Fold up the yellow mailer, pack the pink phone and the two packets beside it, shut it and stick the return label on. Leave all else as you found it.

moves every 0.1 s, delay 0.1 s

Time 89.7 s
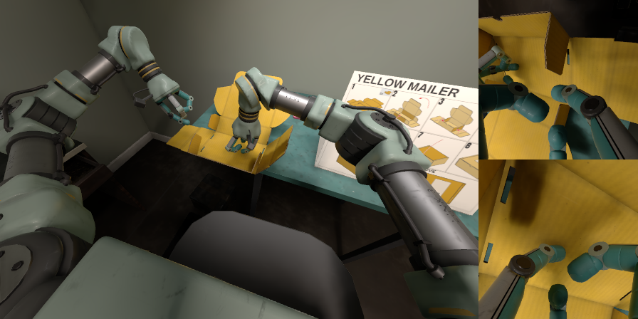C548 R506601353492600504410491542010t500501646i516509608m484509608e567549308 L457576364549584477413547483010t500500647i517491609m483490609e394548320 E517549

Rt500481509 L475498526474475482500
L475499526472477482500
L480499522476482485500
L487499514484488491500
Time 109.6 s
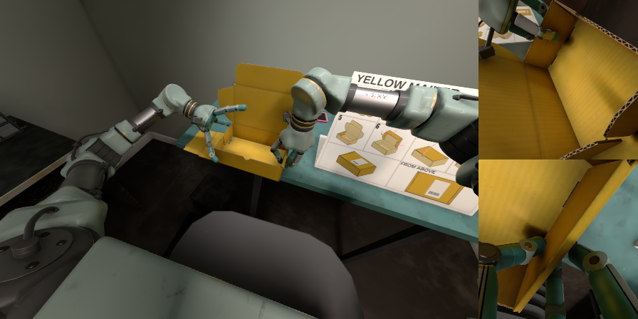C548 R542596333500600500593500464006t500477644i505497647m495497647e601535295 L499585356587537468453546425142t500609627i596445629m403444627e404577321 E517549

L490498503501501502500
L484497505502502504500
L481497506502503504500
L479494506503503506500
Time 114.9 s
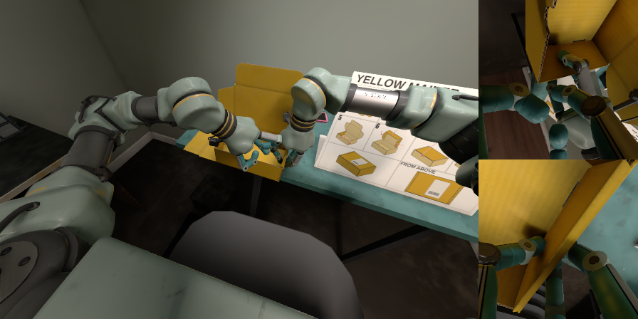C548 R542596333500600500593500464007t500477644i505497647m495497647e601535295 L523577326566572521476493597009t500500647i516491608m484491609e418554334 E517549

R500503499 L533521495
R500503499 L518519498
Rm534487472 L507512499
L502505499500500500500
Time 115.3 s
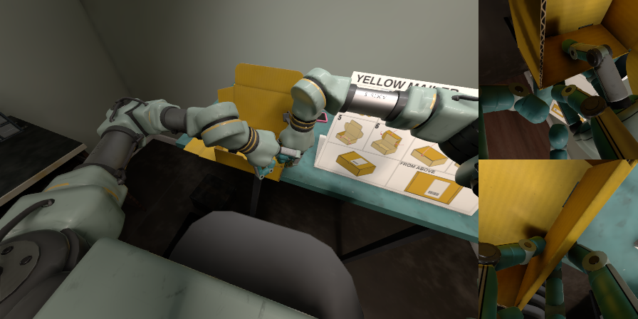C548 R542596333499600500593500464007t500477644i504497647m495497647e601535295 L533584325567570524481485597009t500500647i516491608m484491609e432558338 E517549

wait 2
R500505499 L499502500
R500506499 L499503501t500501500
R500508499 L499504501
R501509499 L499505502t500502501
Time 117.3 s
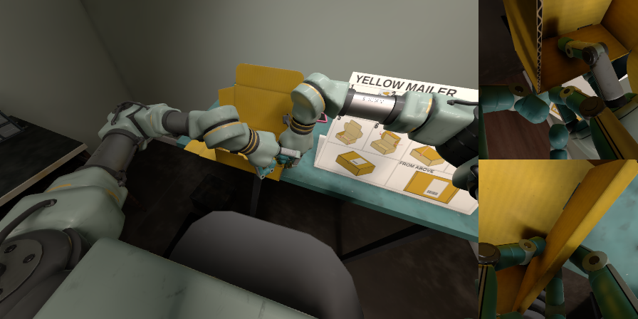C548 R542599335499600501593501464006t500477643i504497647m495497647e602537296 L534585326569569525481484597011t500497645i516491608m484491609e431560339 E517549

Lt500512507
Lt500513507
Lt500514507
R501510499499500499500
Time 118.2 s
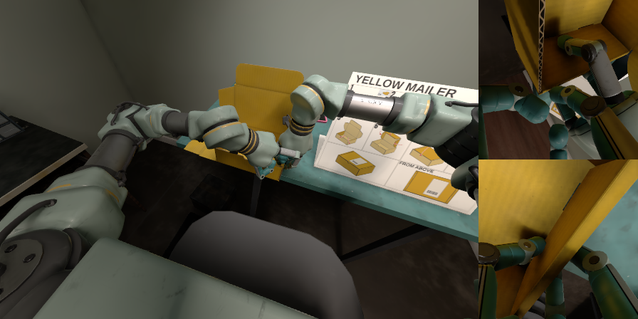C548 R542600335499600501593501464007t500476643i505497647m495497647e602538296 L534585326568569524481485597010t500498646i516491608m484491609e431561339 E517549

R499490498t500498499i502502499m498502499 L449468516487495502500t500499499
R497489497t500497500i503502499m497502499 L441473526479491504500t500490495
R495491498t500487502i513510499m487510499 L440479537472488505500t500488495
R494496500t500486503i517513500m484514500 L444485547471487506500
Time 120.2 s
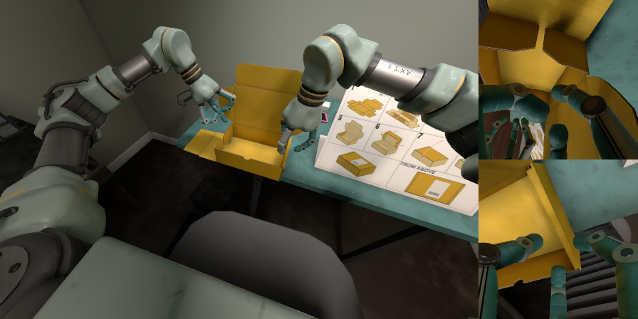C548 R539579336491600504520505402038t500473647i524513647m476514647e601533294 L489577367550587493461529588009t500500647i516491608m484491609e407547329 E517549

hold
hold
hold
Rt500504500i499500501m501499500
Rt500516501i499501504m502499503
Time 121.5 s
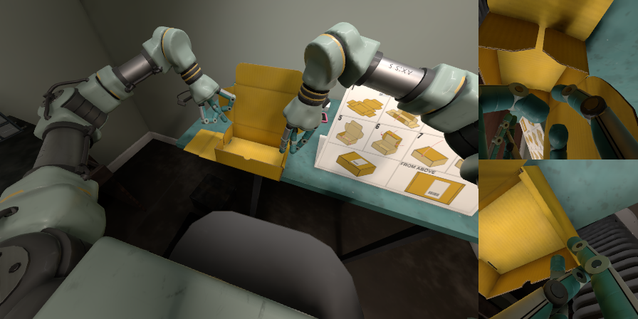C548 R539579336491599504513505401028t500532631i513512655m485508655e601533294 L489577367550587493461529588009t500500647i516491608m484491609e407548329 E517549

Rt500475513i504498460m498502460
Rt500476510i510502465m493505464
hold
Rt500487506i501503486m499503486
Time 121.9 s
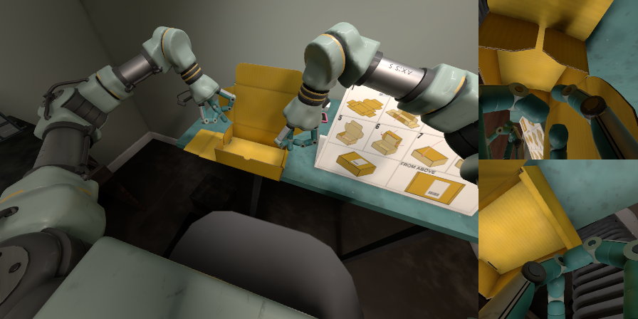C548 R539579336491599504513505401011t500509643i514507617m486507617e601533294 L489577367550587493461529588009t500500647i516491608m484491609e407548329 E517549

Rt500494502i502502494m498502494
Rt500497501m498501497
R501501500500509500500i501501499
R501506501498525500500
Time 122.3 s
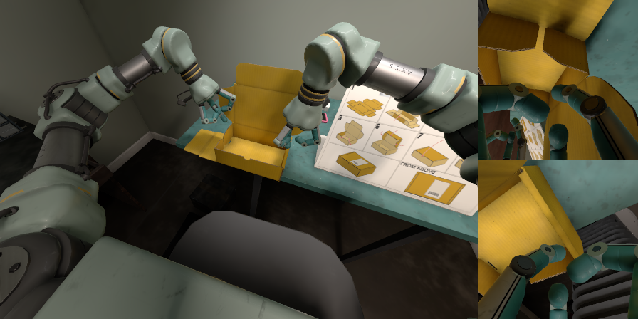C548 R539579336491599504513505401009t500500647i516509608m484509608e601533294 L489577367550587493461529588009t500500647i516491608m484491609e407548329 E517549

R501510502496537499500
R501513502495543499500
R501515501496536499500
R501516500498523499500
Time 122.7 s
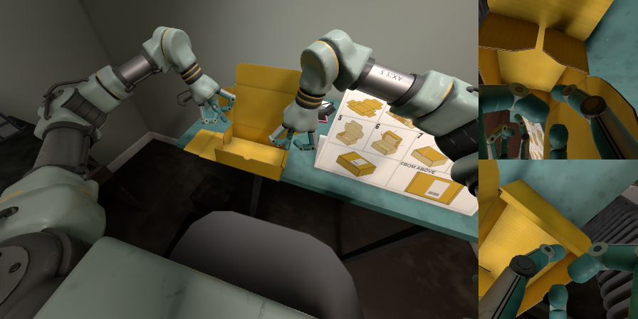C548 R539582337493600503476501403009t500500647i516509608m484509608e600535295 L489577367550587493461529588009t500500647i516491608m484491609e407548329 E517549

R501517499
R501517498
R501518497
R501518496
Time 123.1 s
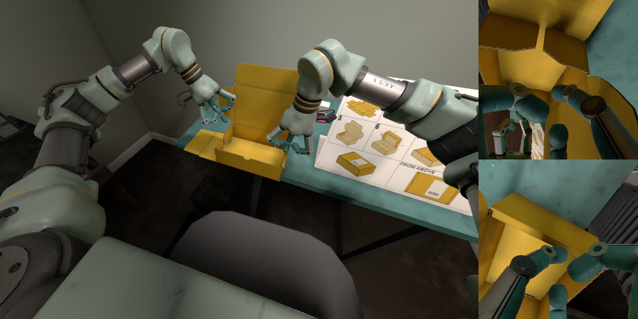C548 R539585338493600504462501407011t500503644i516509608m484509608e600539296 L489577367550587494461529588009t500500647i516491608m484491609e407548329 E517549

hold
Rt500495504
Rt500494505
Rt500492506
hold
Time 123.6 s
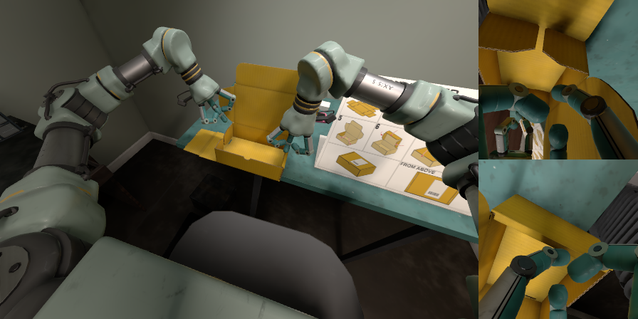C548 R540586338493600504462501407013t500506642i516509608m484509608e600539296 L489577367550587493461529588009t500500647i516491608m484491609e407548329 E517549

Rt500490507
R500512493t500490508
R500500494t500489508
R499488494499502500500t500488509
R494484495498517501500t500487508
R490483498498533501500t500487507e489500506
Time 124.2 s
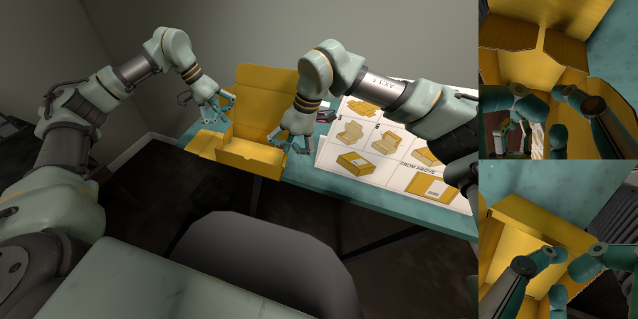C548 R539584337494600503462500407010t500502645i516509608m484509608e600538296 L489577367550587493461529588009t500500647i516491608m484491609e407548329 E517549

R485487500497547501500t500498501
R483492502497553501500t500506497
R483496504497556501500t500508495
R483499506497556502500t500506496
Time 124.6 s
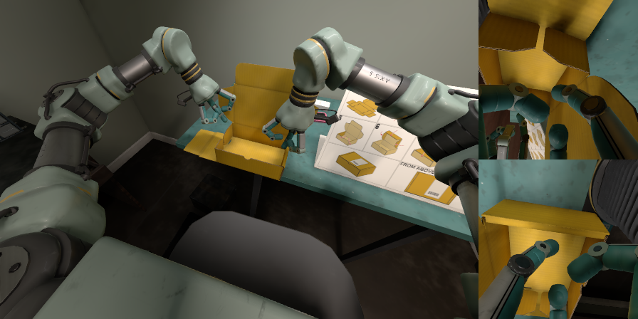C548 R536581337494600502428497431013t500494650i516509608m484509608e596539298 L489577367550587493461529588009t500500647i516491608m484491609e407548329 E517549

R483502508496557502500
R483504509496557503500
R482510511497556504500
R483518512497554505500
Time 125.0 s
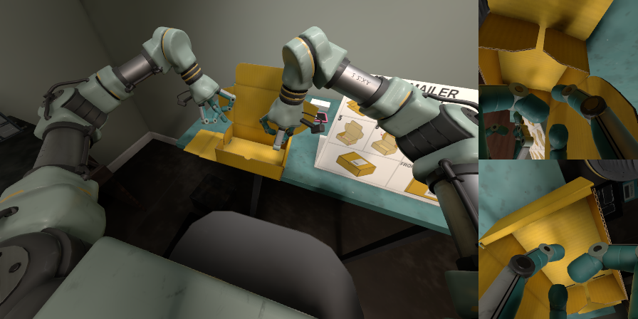C548 R530581340494600502401494485009t500500647i516509608m484509608e590542301 L489577367550587493461529588009t500500647i516491608m484491609e407548329 E517549

R485530512498542506500
R490540510499529506500
R495546506501515505500
R498545502e502533496
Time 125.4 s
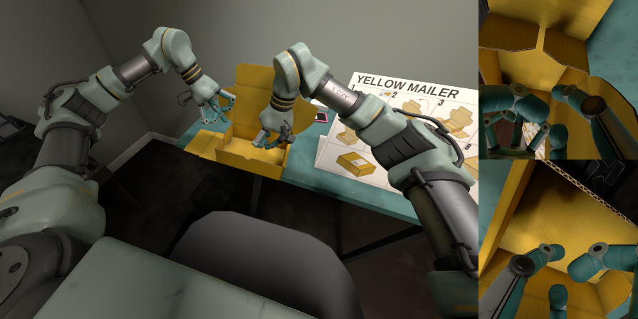C548 R525589344489599504407489535009t500500647i516509608m483509608e585553303 L489577367550587493461529588009t500500647i516491608m484491609e407548329 E517549

R500538499e504521496
R500529499e503513497
R500517499
R500509499
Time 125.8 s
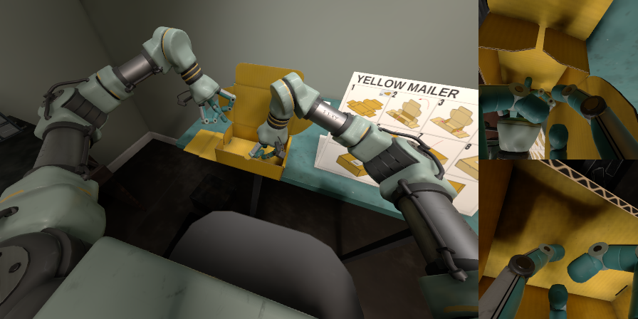C548 R524602345487599505410486540010t500501646i516509608m483509608e586561301 L489577367550587493461529588009t500500647i516491608m484491609e407548329 E517549

Rt500497502
hold
hold
Rt500493506
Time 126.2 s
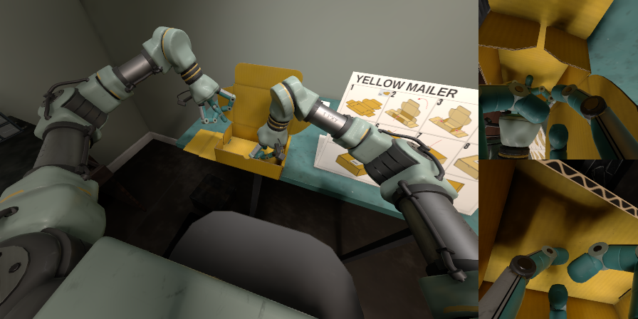C548 R524603346487599506410486540012t500505643i516509608m483509608e587562302 L489577367550587494461529588009t500500647i516491608m484491609e407548330 E517549

Rt500491507
Rt500490507
L493505504496496497500
Rt500489507 L479517512488489492500
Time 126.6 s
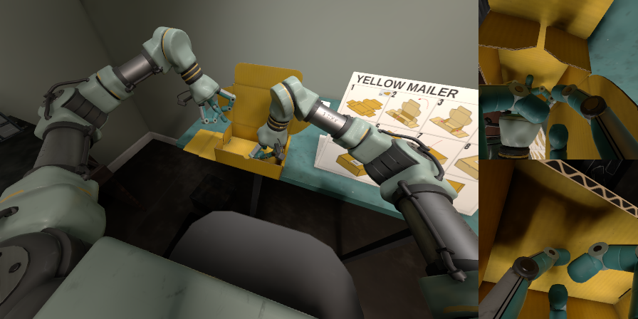C548 R524603346487599506410485540013t500506643i516509608m483509608e587562302 L489577367550587493461529588009t500500647i516491608m484491609e407548330 E517549

Rt500488507 L472531516484485489500
Rt500487508 L475543514486487491500
Rt500486508 L489544504493490497500
Rt500485508 L504537492499490504500
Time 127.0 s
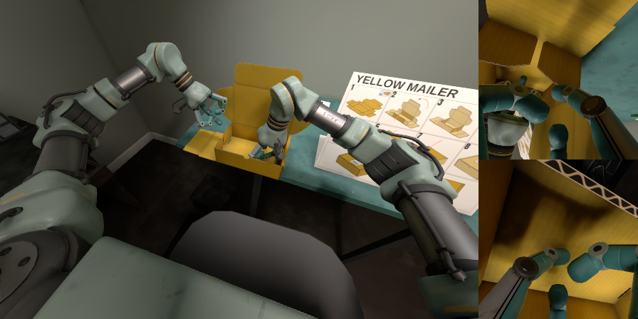C548 R524603346487599506410485540013t500506643i516509608m483509608e587562302 L483584371558581489455544578009t500500647i516491608m484491609e403554327 E517549

Rt500485508 L517524482503488511500
Rt500484508 L525511477506485516500
Rt500483508 L530503478508484518500
Rt500482509 L534499483511485517500
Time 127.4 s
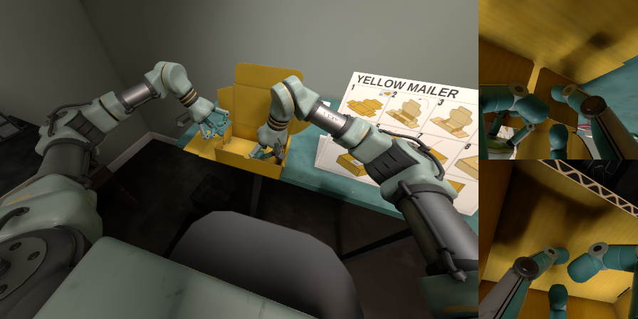C548 R524603346487599506410485540013t500505644i516509608m483509608e587562302 L485595368553585496442539571009t500500647i516491608m484491609e402558325 E517549

Rt500481509 L535498489516490511500e524490515
Rt500480509 L536499495522499503500e517496510
Rt500479510 L535499503524506498500t500500499e514503507
Rt500478510 L536500511523509496500
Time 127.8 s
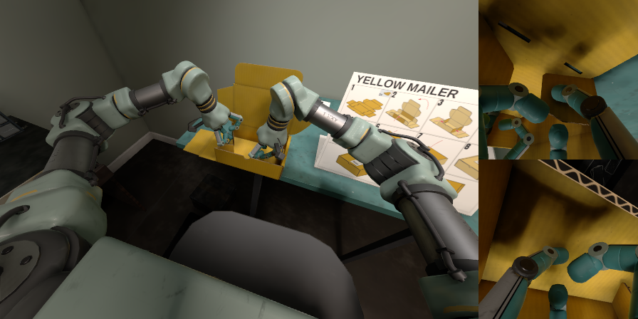C548 R524603346486599506410485540012t500504644i516509608m483509608e587562302 L495595364539591515429519568009t500500647i516491608m484491609e408555330 E517549

Rt500477510 L530500514517507497500i501499500
Rt500477510 L520499511t500499500
Rt500476510 L502498500
Rt500475510 L481495486
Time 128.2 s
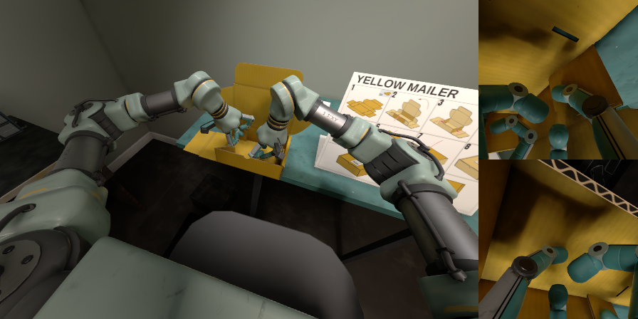C548 R524602346486599507410485540011t500504645i516509608m483509608e587561302 L505595368544585530436507576009t500500646i517490608m484491609e413557332 E517549

L467488481496498501500
Rt500474510 L462477484486495502500
L465468491476489503500t500501500
Rt500474510 L468464496467483504500
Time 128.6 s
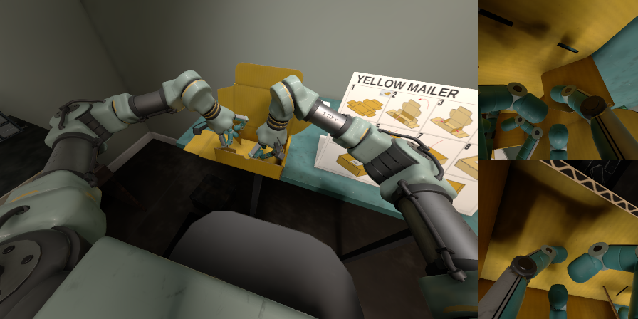C548 R524602346486599507410485540011t500502645i516509608m483509608e587561302 L498593364543585528434508575010t500499646i517490608m484491609e406555328 E517549

R503508497498500499500 L466469493462474504500i499500500
L459478486459464504500
Rt500474511 L458496480464460505500
Rt500473511 L463517479472465506500
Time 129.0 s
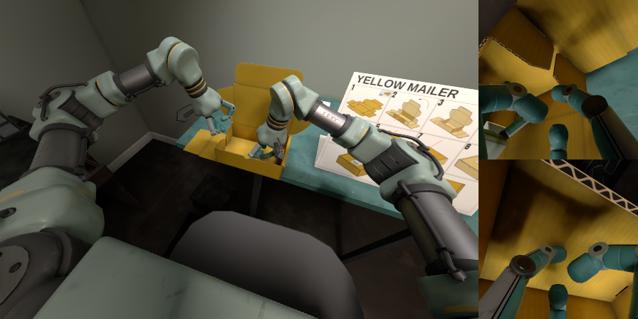C548 R524602346486599506410485540010t500502645i516509608m483509608e587561302 L486583362536593504418530549009t500500646i517490608m484491609e405547328 E517549

L481532484483477508500
L502537492492490508500
L524529496496502509500
R504509496 L540518495497511508500
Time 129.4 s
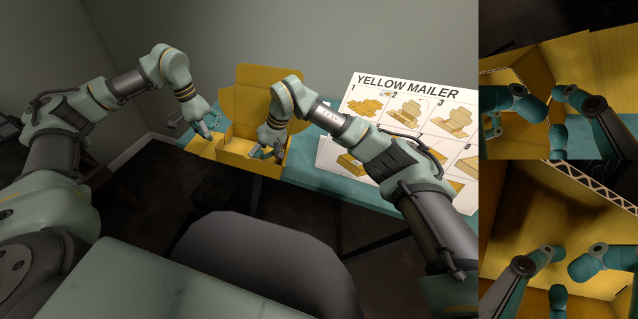C548 R524602346486599507410485540010t500501646i516509608m483509608e587561302 L477590356530595491406531514009t500500646i516490608m484491609e402550326 E517549

Rt500473510 L546507487496516507500
L544501476495518506500
L536499466495516504500
L524498458497511502500
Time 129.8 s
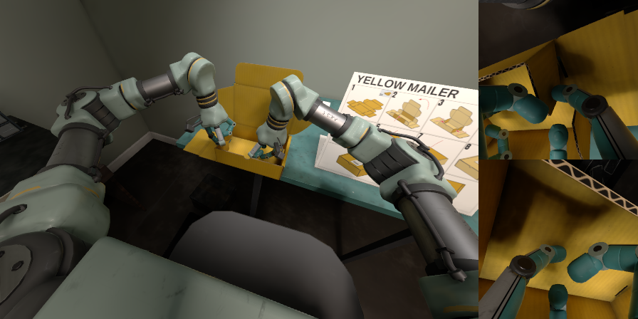C548 R524602346486599506410485540010t500502645i516509608m483509608e587561302 L489595353521596483406525525009t500500646i516490608m484491609e415550333 E517549

L514498461498506501500t500499500
L506499473i501500500
L501498496
L496496522
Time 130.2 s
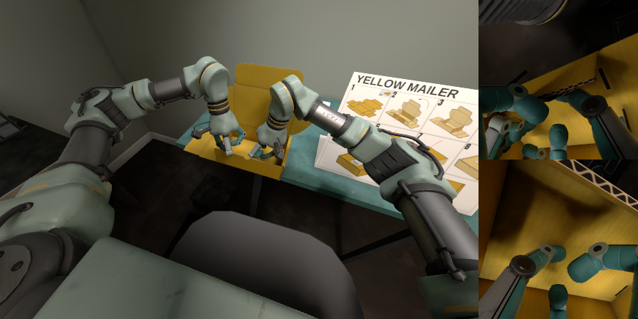C548 R524602346486599506410485540010t500501645i516509608m483509608e587561302 L495595342517596479409523533009t500500647i516490608m484491609e419551335 E517549

L489488537501497500500
L483475542503493499500
L477465534505490495500
L472462525506489489500
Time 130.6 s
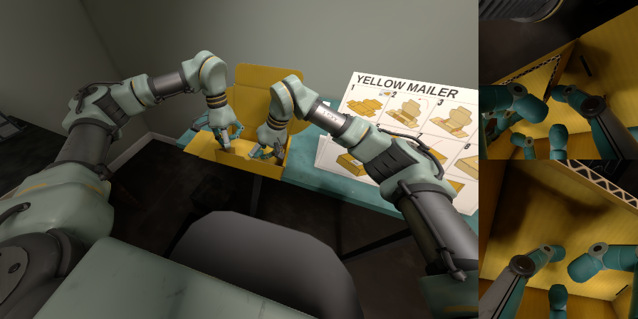C548 R524602346486599506410485540009t500501646i516509608m483509608e587561302 L492592350518596480408524532009t500500647i517490608m484491609e419548335 E517549

L470468518507491482500
Rt500474510 L470477512507494477500
L471486510507496474500
L473491508506498473500
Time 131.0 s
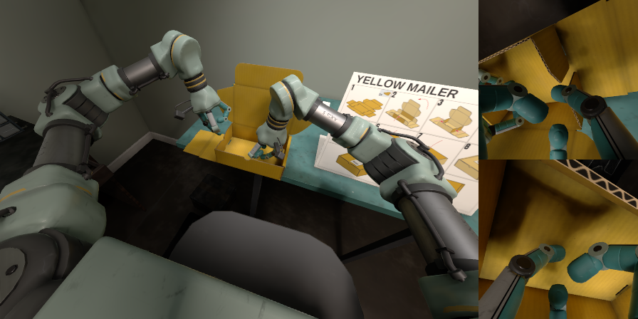C548 R524602346486599506410485540009t500500646i516509608m483509608e587561302 L484582358534593489410536524010t500500647i517490608m484491609e407547329 E517549

L474493508506498472500
L475494507507499472500
Rt500475510 L479495506506499477500
L486496504504499485500
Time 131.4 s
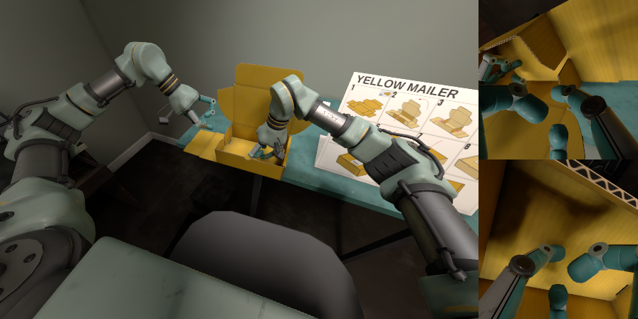C548 R524602346486599506410485540009t500501646i516509608m483509608e587561302 L476579360561579495424560526010t500500647i517490608m484491609e392554318 E517549

hold
hold
hold
hold
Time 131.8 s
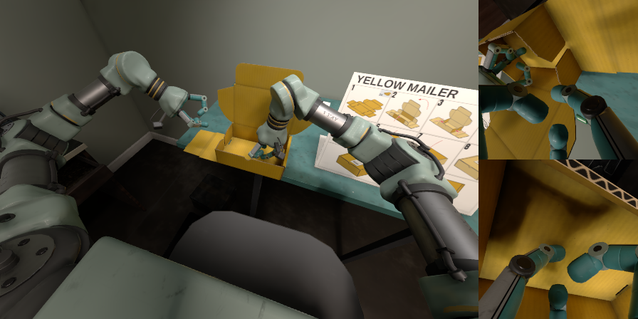C548 R524602346486599506410485540009t500501646i516509608m483509608e587561302 L473578362571571498432568527010t500500647i517490608m484491609e387557313 E517549

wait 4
L482510500498498495500
Rt500476510 L462521500495495490500
L444531500493493485500
L438534500492493483500
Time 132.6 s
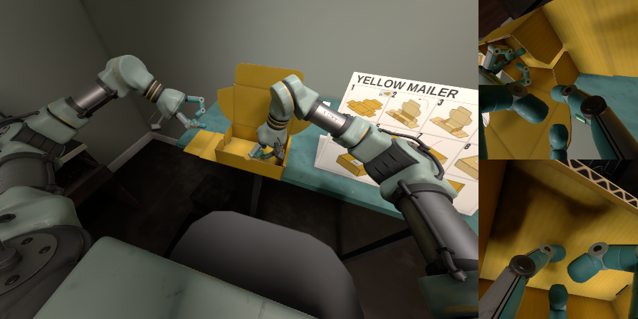C548 R524602346486599506410485540010t500501646i516509608m483509608e587561302 L469581362573568498434571525010t500500647i517490608m484491609e383558310 E517549

Rt500475510 L439536500492493483500
L443539501492494484500
L457542500494495488500
L473544500496497492500
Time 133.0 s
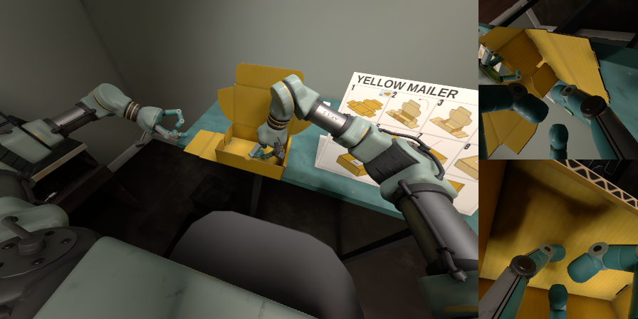C548 R524602346486599506410485540009t500501646i516509608m483509608e587561302 L450592362585553499447584513010t500500647i517490608m484491609e375559297 E517549

L492542497
Rt500476509 L507537495
L520525491
L529511489
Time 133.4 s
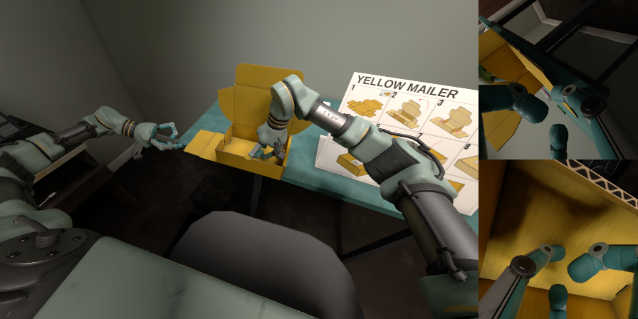C548 R524602346486599506410485540009t500501646i516509608m483509608e587561302 L444605362588547499453588509010t500500647i517490608m484491609e375563296 E517549

L526493490
L519478493
L513464497503502501500
L512455500506505503500
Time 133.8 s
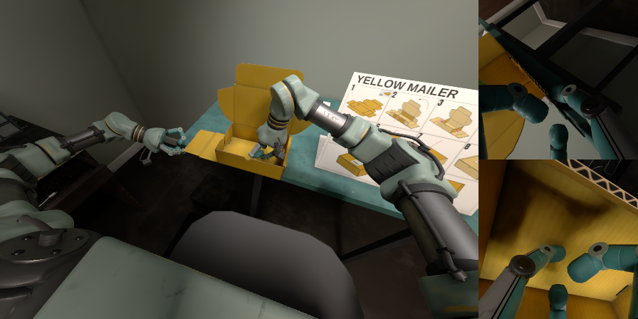C548 R524602346486599506410485540010t500501646i516509608m483509608e587561302 L452606359588547499453588509010t500500647i517490608m484491609e375564295 E517549

L518448501510509504500
L525446501513512506500
L533447499515515506500e515493525
L540451497516516506500
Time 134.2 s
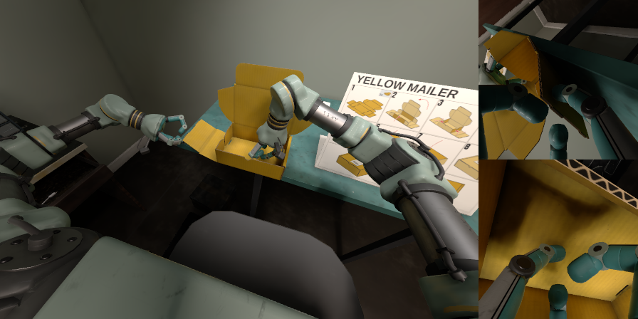C548 R524602346486599506410485540010t500501646i516509608m483509608e587561302 L456592359586550497451585520010t500501647i517490608m484491609e375561298 E517549

L547458494518519506500
Rt500476510 L552465492521521506500
L556474491524524505500
L558483490525525505500
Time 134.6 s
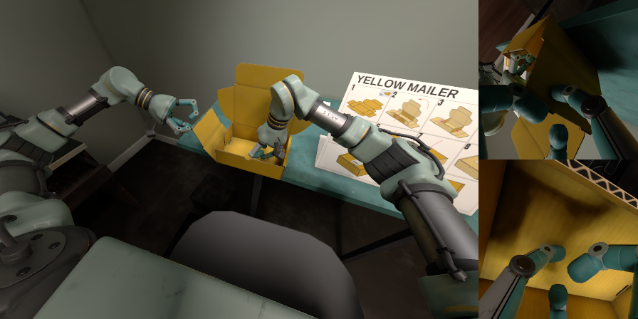C548 R524602346486599506410485540010t500501646i516509608m483509608e587561302 L469578358581557490452576545009t500500647i517490608m484491609e382559307 E517549

L558492490525526504500
L556500490524527504500
L552509491524527503500
L547517491522527503500
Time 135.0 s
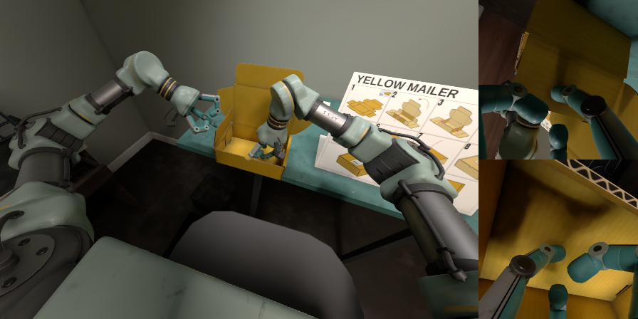C548 R524602346486599506410485540010t500501646i516509608m483509608e587561302 L487575355575564485466557575009t500500647i517490608m484491609e394559319 E517549

L536523492518521505500
L525527494512513508500
L513528496508506509500t500502501
L506528498506503510500
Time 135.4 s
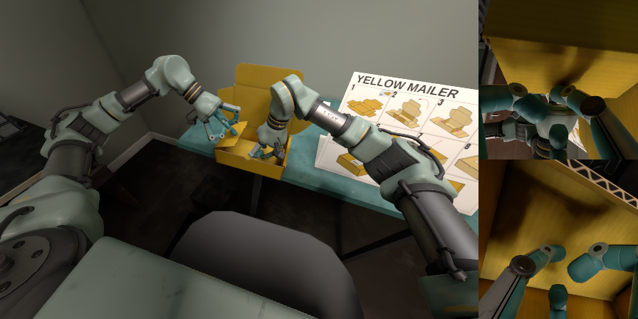C548 R524602346486599506410485540010t500501646i516509608m483509608e587561302 L499581352567572481485538591011t500498646i517490608m484491609e404560326 E517549

L501525499505502509500t500503501
L498523500504502509500t500503502
Lt500503502
Lt500503502
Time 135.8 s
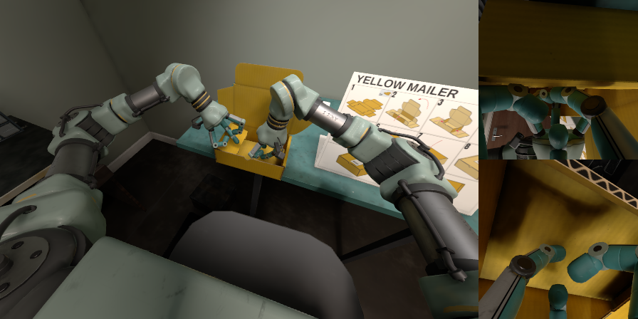C548 R524602346486599506410485540010t500501646i516509608m483509608e587561302 L499590352559579484484531594010t500499646i517490608m484491609e406560328 E517549

L500496499499499498500i501501501
L498485499497498492500t500503501
L486471500493495487500i501502502
L469461502489491485500i500501501
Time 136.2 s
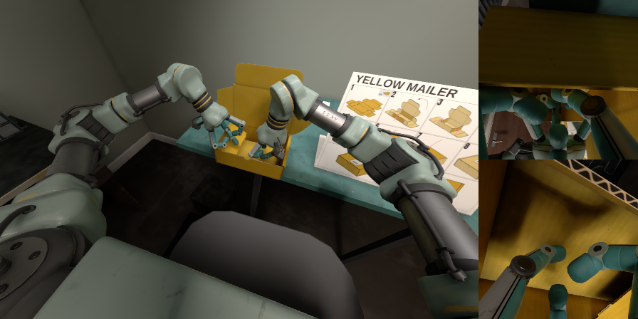C548 R524602346486599506410485540010t500501646i516509608m483509608e586561302 L499590352558580483484531594009t500500647i516490608m484491609e406560328 E517549

L449463506480478487500
Rt500476509 L435471510473469490500i500500499
L432482518476472494500
L437490524487485497500t500499500
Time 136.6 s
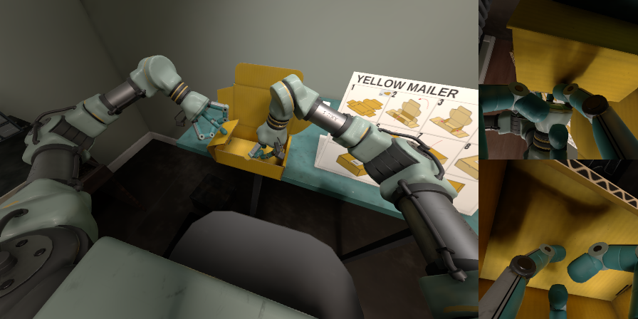C548 R524602346486599506410485540010t500501646i516509608m483509608e587561302 L487578354572567483473549583010t500502647i516491609m484491609e394560319 E517549

L448491525505505499500
L458487522520520499500t500498499
L465483517529531499500
L469480513533537498500
